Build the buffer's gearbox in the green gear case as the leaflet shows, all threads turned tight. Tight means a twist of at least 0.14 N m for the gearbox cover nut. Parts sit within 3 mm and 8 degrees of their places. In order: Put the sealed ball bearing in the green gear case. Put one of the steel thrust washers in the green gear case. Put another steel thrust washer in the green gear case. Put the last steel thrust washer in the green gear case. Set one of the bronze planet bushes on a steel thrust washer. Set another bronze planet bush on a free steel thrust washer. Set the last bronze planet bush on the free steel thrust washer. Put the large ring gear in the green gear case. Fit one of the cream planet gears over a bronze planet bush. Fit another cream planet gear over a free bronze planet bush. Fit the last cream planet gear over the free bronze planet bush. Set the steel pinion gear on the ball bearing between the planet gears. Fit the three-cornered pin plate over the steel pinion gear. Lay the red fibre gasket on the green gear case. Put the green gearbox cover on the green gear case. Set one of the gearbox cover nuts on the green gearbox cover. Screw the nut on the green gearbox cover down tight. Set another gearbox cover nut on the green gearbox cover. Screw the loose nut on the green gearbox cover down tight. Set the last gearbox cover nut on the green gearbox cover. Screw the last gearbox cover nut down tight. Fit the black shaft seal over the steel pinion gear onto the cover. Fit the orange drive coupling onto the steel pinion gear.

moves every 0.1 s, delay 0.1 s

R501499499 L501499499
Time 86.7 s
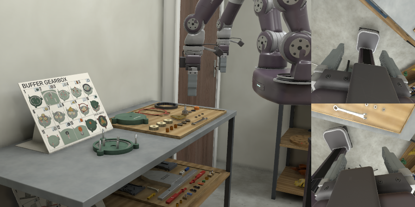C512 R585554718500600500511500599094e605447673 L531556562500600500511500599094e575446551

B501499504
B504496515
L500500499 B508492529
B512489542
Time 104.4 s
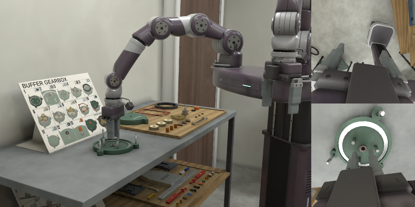C512 R458607607499600499544501590028e503495621 L586556501500600500460500591094e603441535

R529487534
R534494540500501499507
R535498542
R536500543501501499500
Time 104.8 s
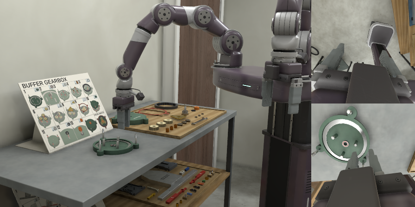C512 R469602620499600499545501589035e506486628 L586556501500600500460500591094e603441535

R536501543
R536501543500501500500
R536501542500501500500
R536501542501501499500
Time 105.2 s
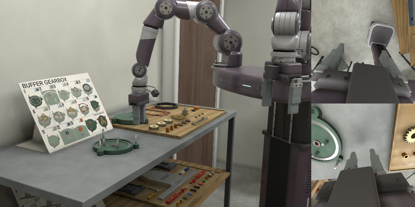C512 R484603639499600499546501589035e509480640 L586556501500600500460500591094e603441535

R536501542
R535501541
R536501542500501500500
R536501543
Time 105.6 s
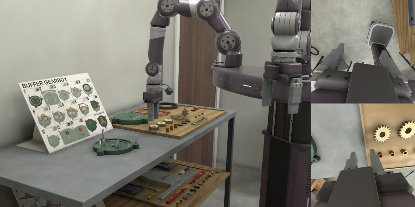C512 R499603657500600500547500588035e514478654 L586556501500600500460500591094e603441535

R535501542500501500500
R536501541e526501537 Le500500499
R535501541500501500500e532502535
R535500542e536502533 Le501502502
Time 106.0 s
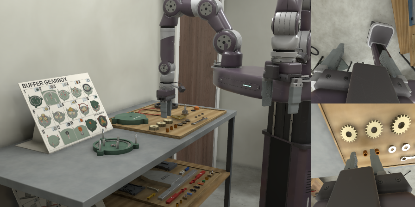C512 R514604675500600500548500588035e522477671 L586556502500600501460500591094e603441535

R533499543500501500500
R533500543
R533501543500501499500
R531502543
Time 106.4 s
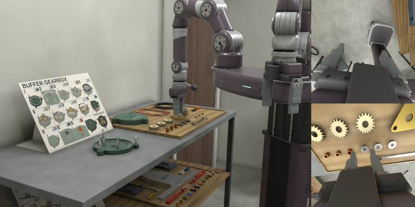C512 R532605695500600500550500587035e539478692 L586556502500600500460500591094e603441535

R526503536500501500500
R519504526
R508502515
hold
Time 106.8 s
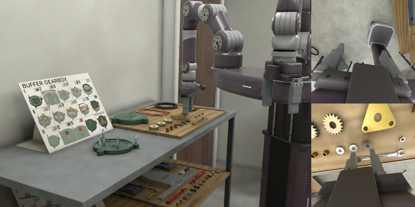C512 R542607707500600499551501586035e545480702 L586556502500600500460500591094e603441535

hold
hold
hold
R501499500
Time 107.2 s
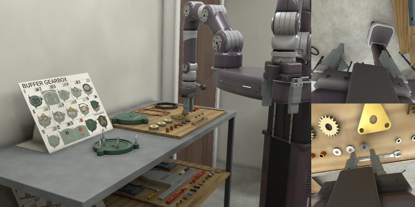C512 R542607709500600500551500586035e546480702 L586556502500600500460500591094e603441536

hold
R501500500
hold
hold
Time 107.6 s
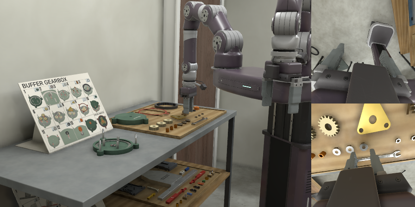C512 R542607709500600500551500586035e546480702 L586556502500600500460500591094e603441536

R500501500
R500513501e501515497 Le500500499
R500525501e501526498 Le500500498
R500522501e500522499 Le500500498
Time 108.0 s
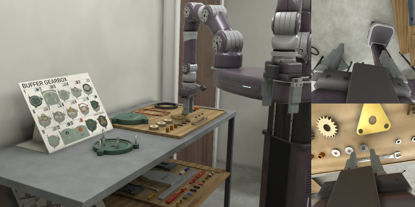C512 R542609710500600500551500586035e546483702 L586556502500600500460500591094e603441535

R500512501
R500506500
R500505499
R500503500501500500500
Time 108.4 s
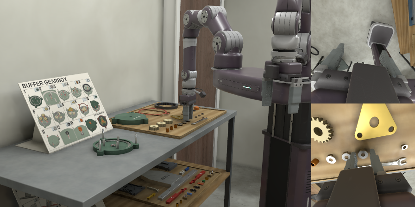C512 R542617710500600499551500586035e546491703 L586556502500600500460500591094e603441535

hold
hold
hold
R500499499500500500465
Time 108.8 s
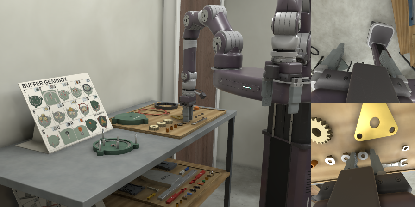C512 R542618710500600500551500586035e546491702 L586556502500600500460500591094e603441535

hold
hold
hold
R500497500
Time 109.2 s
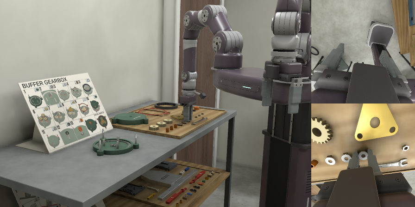C512 R542618710500600500551500586024e546491702 L586556502500600500460500591094e603441535

R500492500
R501486499
R501481499
R501483499
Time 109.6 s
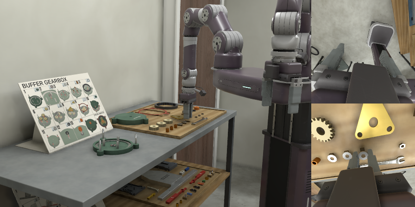C512 R542612710500600500551500586024e547486702 L586556502500600500460500591094e603441535

R500492499
hold
hold
hold
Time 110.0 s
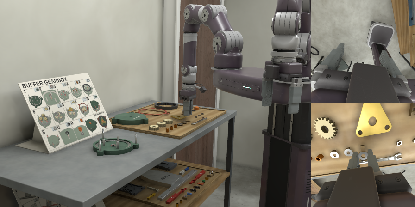C512 R542610710500600500551500586024e546484702 L586556502500600500460500591094e603441535

hold
R491498489500498500500
R481497478500495500500
R473497469500494500500e477498472 Le500500499
R468497462500494500500e473498468 Le500500498
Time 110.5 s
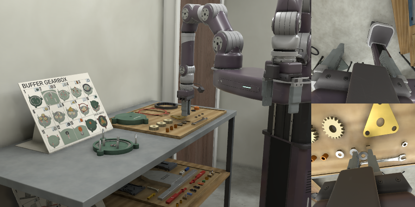C512 R538609706500600500547500588024e542483698 L586556502500600500460500591094e603441535

R466497459500494500500e468497469
R467497459500494501500e466497471
R468498459500494501500
R468498460500494500500
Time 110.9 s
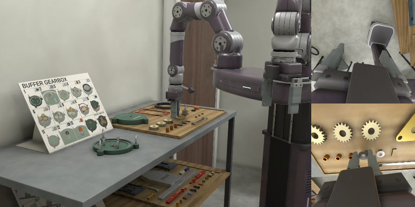C512 R522608689500600500539500592024e530482682 L586556501500600500460500591094e603440535

R467498461500494500500
R466497462500494500500e465497469 Le502502503
R466496461500494500500e464496469 Le502502502
R465496461500494500500e473498464
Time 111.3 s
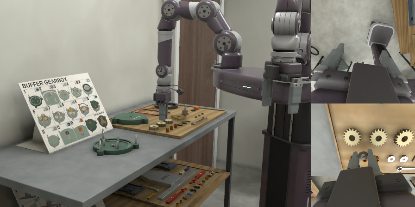C512 R507607672500600500531500595024e516481668 L586556501500600500460500591094e603440535

R464496462500494500500 Le500500500
R464496462500494501500
R466496461500494501500
R465495460500494501500
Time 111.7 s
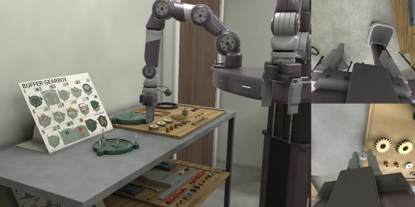C512 R492606655500600500522500598024e508481652 L586556501500600500460500591094e603441535

R465496461499494500500
R465497461499494500500
R464497461499494501500
R465496462499494501500
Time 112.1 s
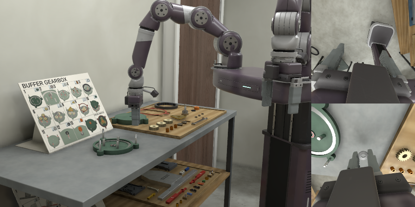C512 R476604637501600501513499599024e504484638 L586556501500600500460500591094e603441535

R466496462499494501500
R465496461499494501500
R465497461500494501500
R465498462500494501500
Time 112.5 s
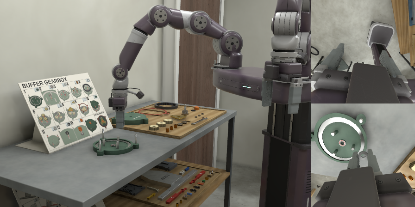C512 R459603618500600500503500600024e501493625 L586556501500600500460500591094e603441535

R471501469499494500500
R479503478499494500500
R489502489
hold
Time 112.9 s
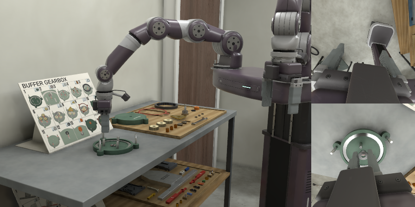C512 R448604606501600500494500600024e500502621 L586556501500600500460500591094e603441535

hold
hold
hold
hold
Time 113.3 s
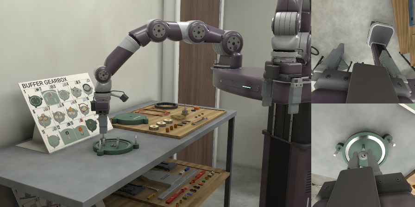C512 R447604605500600500494500600024e499503620 L586556501500600500460500591094e603441535

hold
R502499501
hold
hold
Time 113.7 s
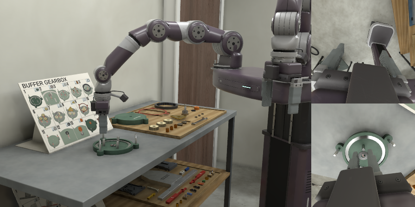C512 R447604605500600500494500600024e499503620 L586556501500600500460500591094e603441535

hold
R501511500
R501521500
R501516501
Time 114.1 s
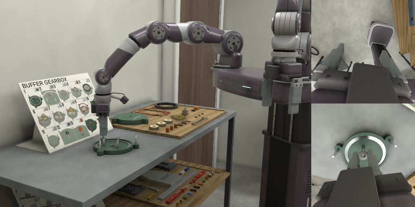C512 R448607605501600500494500600024e499505620 L586556501500600500460500591094e603441535

R501507501
R501502501
R501501501
R501501500
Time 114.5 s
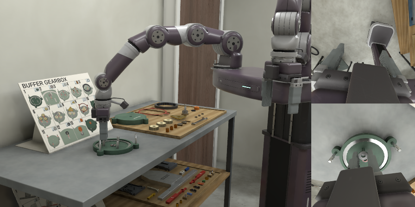C512 R448611605500600500494500600024e499509620 L586556501500600500460500591094e603441535

R501501500
R501502500
R501503501
hold
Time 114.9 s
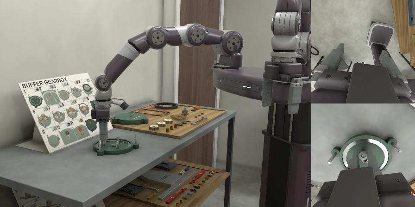C512 R447612605500600500494500600024e499510620 L586556501500600500460500591094e603441535

R501500500
hold
hold
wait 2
R502498500
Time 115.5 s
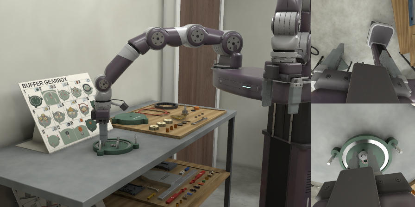C512 R447613605500600500494500600024e499511620 L586556501500600500460500591094e603441535

hold
hold
R502509500
R502518500
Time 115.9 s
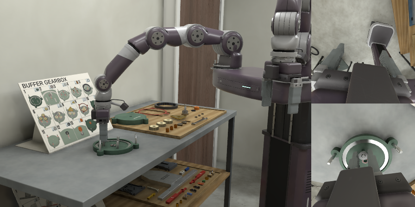C512 R447613605500600500494500600024e499510620 L586556501500600500460500591094e603441535

R502515500
R502507500
hold
R502500500
